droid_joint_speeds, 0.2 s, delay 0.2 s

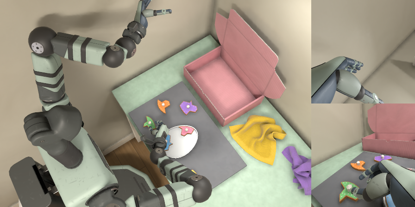R joints 83 17 41 112 -28 38 -33, 386 101 61, -14 79 -60, 99 17 0, 13, tips 13 21 104, 13 57 106, 5 36 62, -8 34 55. L joints 165 23 44 109 74 39 98, 565 246 646, 97 -19 15, -18 -98 -6, 81, tips 13 10 103, 18 -89 104, 3 -89 105, -11 -90 102. Torso joints 767. Camera 205 -410 1473, 16 39 -91, 85 -52 -8

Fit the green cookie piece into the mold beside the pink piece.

[-0.19, -0.08, 0.12, -0.17, 0.05, 0.00, -0.07, 0.94, 0.000, 0.015, 0.000, 0.000, -0.015, 0.000, 0.000, 0.000, 0.000, 0.000, 0.000, 0.000, 0.00, 0.00, 0.00, 0.00, 0.00, 0.00, 0.00, 0.00, 0.000, 0.000, 0.000, 0.000, 0.000, 0.000, 0.000, 0.000, 0.000, 0.000, 0.000, 0.000, 0.001]
